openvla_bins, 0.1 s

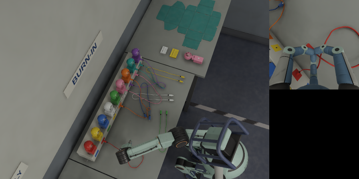R -32 394 1839, 14 -1 99, -21 98 4, 2, tips 0 -8 130, 8 2 132, -10 3 133. Base. Camera 1868, -4 -47 -88

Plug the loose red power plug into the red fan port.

123 129 124 123 119 120 0 128 128 128 128 128 128 128 128 128 128 128 128
